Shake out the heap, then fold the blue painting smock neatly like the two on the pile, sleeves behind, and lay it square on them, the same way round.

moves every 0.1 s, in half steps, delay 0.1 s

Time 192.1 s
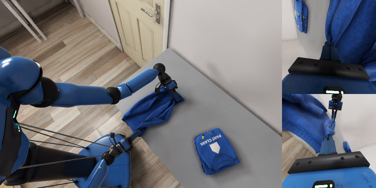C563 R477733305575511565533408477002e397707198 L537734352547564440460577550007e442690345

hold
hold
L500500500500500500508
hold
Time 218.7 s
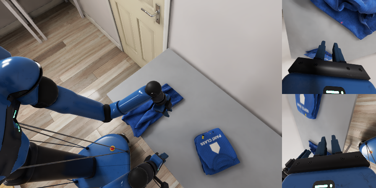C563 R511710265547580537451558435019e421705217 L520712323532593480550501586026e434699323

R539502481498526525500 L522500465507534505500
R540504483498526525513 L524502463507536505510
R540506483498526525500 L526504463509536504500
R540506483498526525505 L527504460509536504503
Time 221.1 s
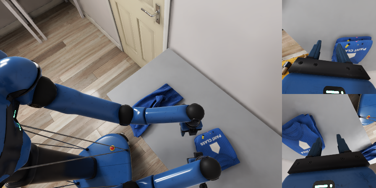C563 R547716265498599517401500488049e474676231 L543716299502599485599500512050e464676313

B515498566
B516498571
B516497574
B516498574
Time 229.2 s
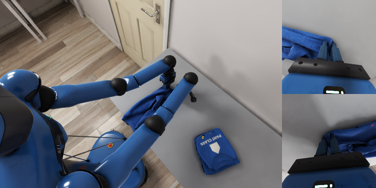C563 R539739360484599501422488439013e499678297 L522739380497599485578512561013e452682354

R498506498500500500497 L498504498500500500497
R498506498
R497506496500500500496 L498506498500500500496
R495506497 L497506496
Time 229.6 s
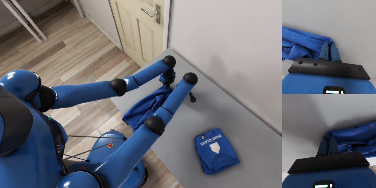C563 R539739359484599501422488439007e499679297 L522739379497599485578512561006e452683353

hold
R498506498 L498506498
hold
hold
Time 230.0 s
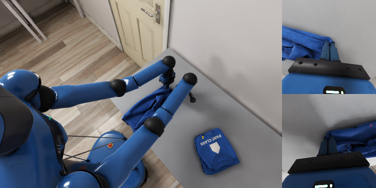C563 R539739359484599501422488439007e498680296 L521739379497599485578512561006e451684353

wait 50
R498500498 L498500498
R497492496 L495492497
R497486494500500502500 L495486497
R495482495 L493482495498500500490
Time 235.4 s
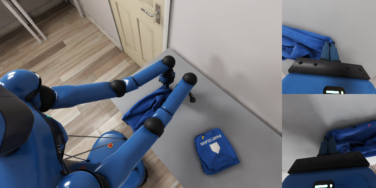C563 R538738359484599501422488439006e498681296 L521738379497599484578512561006e451685353

R493480493 L493478493
R491478494 L491478494500500500500
R491476494502498498500 L491476494504500497500
R490474492503498495500 L490476492505500495500
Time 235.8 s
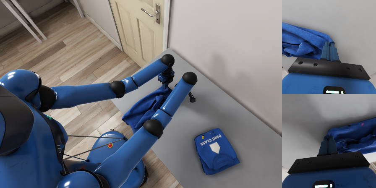C563 R537733357484599501422488439006e497684295 L519733378497599484578512561005e450687352

R488472490505500493500 L488474490503500495500
R488472490505500493500 L488476490503500495500
R490484492 L495486495
R495496497
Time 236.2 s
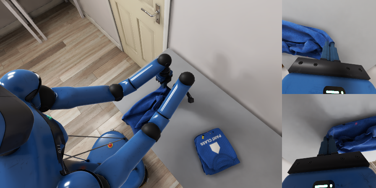C563 R534727355488599505422494438006e494690292 L517728376501599488579507561005e447692350

hold
hold
hold
hold
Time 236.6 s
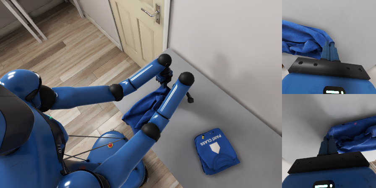C563 R534727355488599504422493438006e493690292 L517728376501599487579507561005e447692350

R493496495505500493500 L495496497507500493500
R488494492510502486500 L491492494512500486500
R484494489512502486500 L486490490513500483500
R485492486512500486500 L486490490514500485500
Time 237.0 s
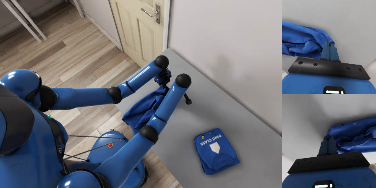C563 R532727354495599509421502439006e491694290 L516727375508599493579498562005e444696348

R486494488510500486500 L486492488510500488500
R486496488510500488500 L488494488508500488500
R486494488508500490500 L488494490508500490500
R486492488508500490500 L486492488508500490500
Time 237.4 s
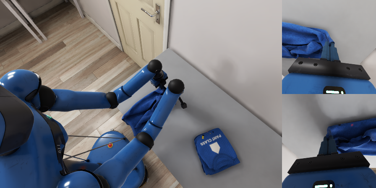C563 R529725351505598517422514439006e485703284 L513725373518598501578485561005e438703344

R484492489508500488500 L483492487508500488500
R486492488506500491500 L484494489508500490500
R491494494503500495500 L491496494505500495500
R498500498502500498500
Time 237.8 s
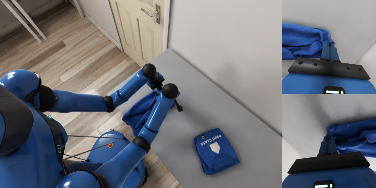C563 R526723349512597523423523440005e480708280 L510724370525597507576476560005e432709340

hold
hold
hold
hold
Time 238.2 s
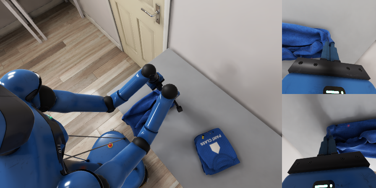C563 R526724349512596523423524440005e480708279 L510724370525597507577476560005e432709340

R500494498 L500494500
R500482498e500484500 L500482500e500486500
R500464500e500466502 L500464500e498468498
R500452500e500456502 L500452498e500458500
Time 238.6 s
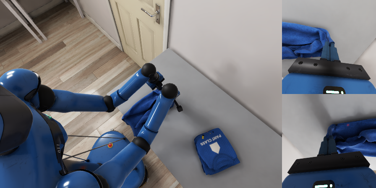C563 R526721349512597523423524440005e480707280 L510721370525597507576476560005e432708340

R498448498e503456504 L498448498e502458500
R498454500e500458502 L498452500e500460500
R500460500e500460500 L500460500e498460500
R500470500e497462496 L500470500e495464497
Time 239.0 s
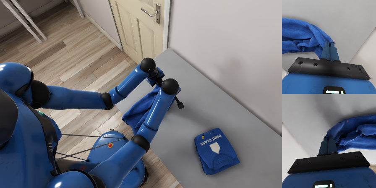C563 R526710349512596523423524440005e480698280 L509710370525597507576476560005e433698340

Re497476496 Le493478497
L500496500
hold
hold
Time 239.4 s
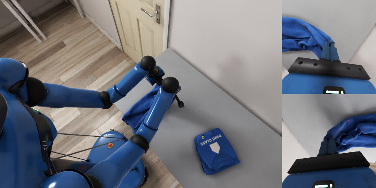C563 R526708349512597523423524440005e480692279 L510707370525597507577476560005e432693340

hold
hold
hold
B494500500
R500498500 B481500500
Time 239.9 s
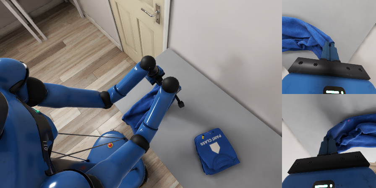C563 R526707349512597523423524440005e480692279 L510707370525597507577476560005e432693340

L495498497502500498500 B466500500
L491492494 B454500500
B449500499
B451500499
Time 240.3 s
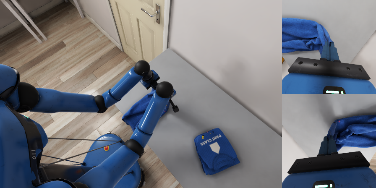C563 R516708342512597523423523440005e470692271 L500708362525597507576476560005e422693332

B460500499
R507506505 L507506505 B475500500
B491500500
hold
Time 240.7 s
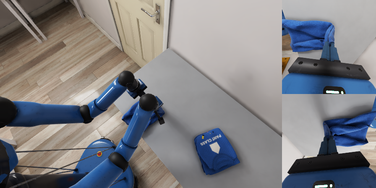C563 R501706329513596523423525441005e455692260 L485707350526596507576474559005e408693321

hold
hold
hold
hold
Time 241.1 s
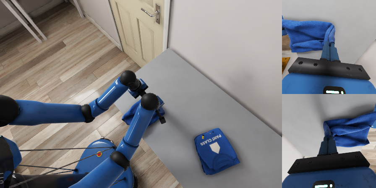C563 R503708330512597523423524440005e456692260 L486708351525596507577476560005e408693321

hold
hold
hold
hold
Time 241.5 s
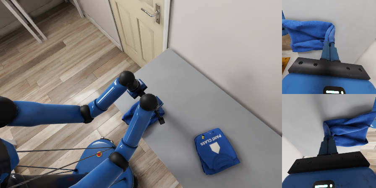C563 R502707330512596523423524441005e455692260 L485707351526596507576475559005e408693321

hold
hold
hold
hold
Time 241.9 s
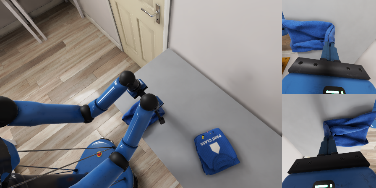C563 R502707330512597523423524441005e456692260 L485707351526596507576475559005e408693321

R493500495505500495500 L493500493505500495500
R484500489508500488500 L483500487508500488500
R477498484510500486500 L479498484510500486500
R477498484510500488500 L477498484510500488500
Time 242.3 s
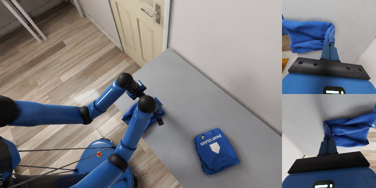C563 R500708329516595526424529441005e453695258 L484708349530595510575470559005e404696319

R479502484510500488500 L479500486510500488500
R481504485510500486500 L481502485510500488500
R481504485510500488500 L481504485510498488500
R479502484510500488500 L479504484510500488500
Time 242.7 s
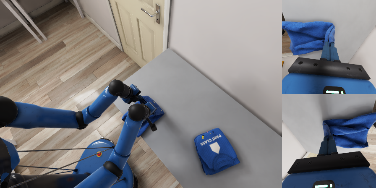C563 R496708325526591533428541444005e446701250 L479708346539591517572459556005e396701314

R478504482510498488500 L477504484510500488500
R476506482510498488500 L478506482508500486500
R478508482510498488500 L478508482508502486500
R478512482512498490500 L477510484510502486500
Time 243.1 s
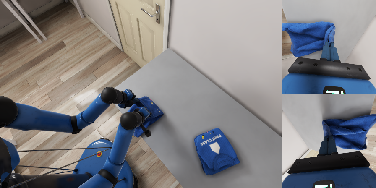C563 R491709322533585540433552447005e439706242 L475709342547585523567449553005e386706309

R476514482512500490500 L476514482510502486500
R476514482510500488500 L478514480508502486500
R478514482510498488500 L478514482508502486500
R479514484512498490500 L479514484510500486500
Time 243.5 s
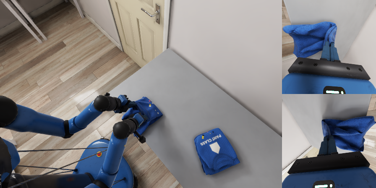C563 R486712318540578547438561451005e432710230 L470712338556578527562439548005e373710304

R479514486512498490500 L481514485510500486500
R481514485510500490500 L481514485508502486500
R481514485508500490500 L481514485508502488500
R481514485508498490500 L481514485508500488500
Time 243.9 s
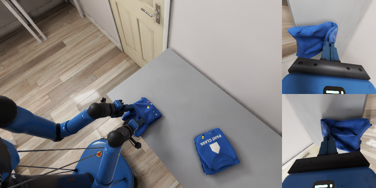C563 R481715314546571554444570456005e425711218 L465715335564570532556430544005e359711300

R483514487510498488500 L483514487508500488500
R483516487510500488500 L483514487508502488500
R483516485508500490500 L483516485508502488500
R481518485508498490500 L481516485508500488500
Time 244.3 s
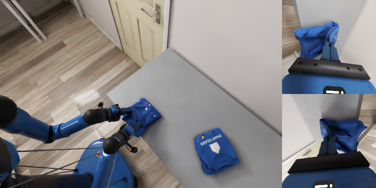C563 R478718311551562559450577461005e421711207 L461718332569563535550423539005e347710298

R481518487510498488500 L481518487510500486500
R483520487512498488500 L483520487510502486500
R483522485514498487500 L483522487512502486500
R483522485512498488500 L483522487510502486500
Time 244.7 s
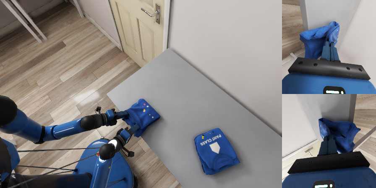C563 R474722308555553564458584466005e418709196 L457722329575553539543416533005e336708298

R488514492507500493500 L490514490506502491500
hold
hold
hold
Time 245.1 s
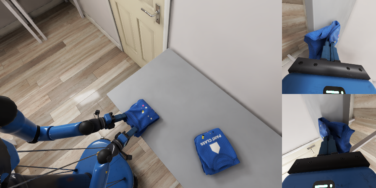C563 R471725306558546567463588471005e417707190 L455725327579546540537412529005e329707298

hold
L498498500
hold
hold
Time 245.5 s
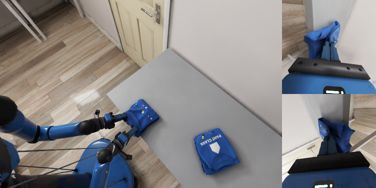C563 R471725306558546567463588471005e417707190 L455725327579546540537412529005e329707298

hold
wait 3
R495504495502498498500 L495502497501500496500
R492508491503498495500 L491506494503502493500
R490510492505498495500 L488508492503502493500
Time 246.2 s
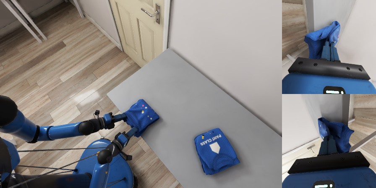C563 R471726306558545568464589472005e417707189 L454726327580545540536411528005e328706298

R490510490505498495500 L488510492503502495500
R490510490505498495500 L490510492503502495500
R488510492503498495500 L488510492503502493500
R488512492503498495500 L488512492
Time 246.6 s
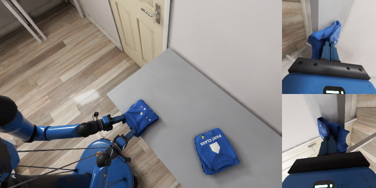C563 R468728304559540570468591474005e417706185 L452728325582541540532409526005e324705299

R488512490504498497500 L488512490501502496500
R488512488504498497500 L488514490503502495500
R488512490504498497500 L488514490503502495500
R493508495
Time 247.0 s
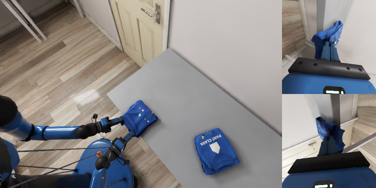C563 R466731302558537572470593476005e418704181 L449731323584537540530407524005e321703300

L498502498
hold
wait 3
R502500498
hold
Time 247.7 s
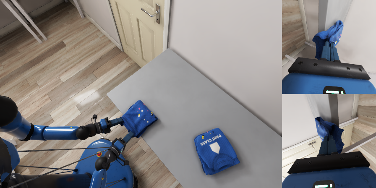C563 R465732301558537573471593477005e418704180 L449732322584536539529407523005e320703301

hold
hold
R498498500500500500517 L500498500500500500517
hold
L500500498
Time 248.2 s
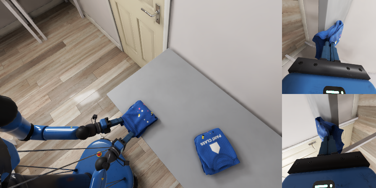C563 R465732301558537573471593477005e418704180 L449732322584537539529407523005e320703301

hold
hold
hold
R500500500500500500503 L498500500500500500503
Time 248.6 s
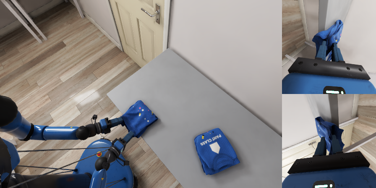C563 R465732301558537573471593477022e418704180 L449732322584537539529407523022e320703301

hold
R498498498500500500503 L498498500500500500503
L498498498
R497500496502500498505 L497500496502498500506
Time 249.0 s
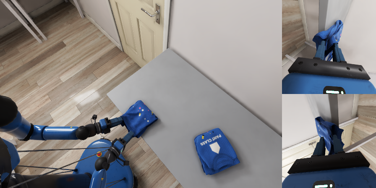C563 R465732301558537573471593477028e418704180 L448732322584537539529407523028e319703301

R495500495 L495500497
R491500494504500497506 L491502496504496497505
R488500492504498497500 L488502492506496497500
R486502488504498497505 L486502488504496497506
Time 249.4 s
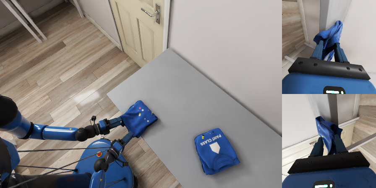C563 R463732300559534573473594478039e419703178 L447732321584535542528406522039e319702303

R485504484503500495500 L483502487504494497500
R482506481503500495506 L479504484504494497505
R478504482 L476504482504496497500
R483502485502500498500 L481502487504498499500
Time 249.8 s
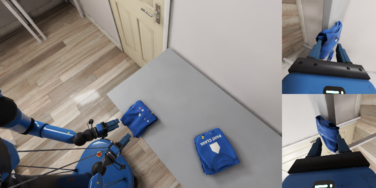C563 R460733296559531574475595480050e422701174 L443733318583532546525405520050e318701309

R493500493
L500500498
hold
hold
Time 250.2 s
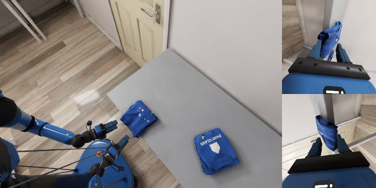C563 R458733295560530575476595481050e425700172 L441733316583531547525405519050e317701313

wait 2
R504506501504498497511 L503508504504496497512
R509514502505498495523 L507516505505492495524
R509514504505498495500 L509518506505492495500
R509512504505498495531 L509518506507494495535
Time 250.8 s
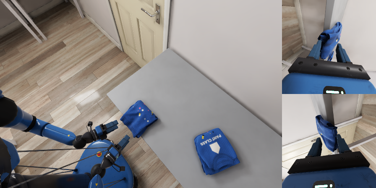C563 R459734295560527576478596483054e424701173 L442735317582528550522404518050e320702313

R511512506505498495500 L510516508507492495500
R511512506505498495506 L510512508507492495514
R511512506503500495500 L512512508505494495500
R512512508503500495505 L512512510505494495505
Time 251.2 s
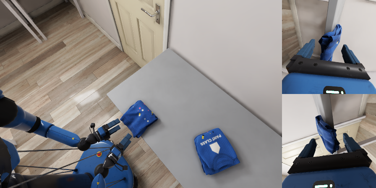C563 R461737296559522578482597486089e421701174 L444738319580522556517402514089e324704312

R514508510505500495500 L512510512505492495500
R516506511503500495500 L514508512506494497500
R517504513502500498500 L517504513
R517500515 L519500515500498500500
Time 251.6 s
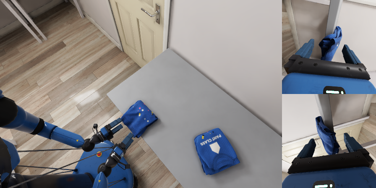C563 R464739298560517578486598489094e419703178 L447741321578517560513401511094e329706310

R519500517 L519500517
R519500517 L522498518
R520498521 L524498520
R520498521 L524498520
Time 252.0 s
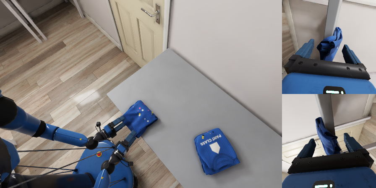C563 R469739302560517578486598489094e416705182 L451741325577517561513401511094e332707306

R512500512 L516498511
R505500503 L505500503
R500498500
hold
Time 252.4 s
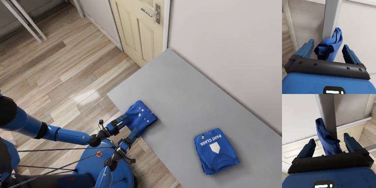C563 R471739305560517578486598489094e416706185 L455740327577517561513401511094e334708304

hold
R500492500500500498497 L500490498500500500497
R500486498500500498494 L500482498500500500494
R500484498 L497482496
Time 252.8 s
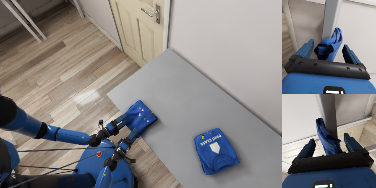C563 R471738305560517578487599489094e416706185 L455740327577517561513401511094e333708304

R500482498500500500491 L495482497500500500497
R500484498 L497482496
R500486498500500500492 L497482496500500500492
R498486498 L497484496
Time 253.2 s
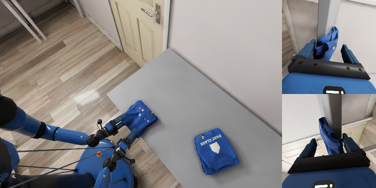C563 R471735304560517578487599489085e415705184 L454736327577517561513401511085e332707305

R498488498500500500493 L495484497500500500493
R498488498 L496486499
R498488498500500500495 L498486498500500500495
R498488498 L500486500
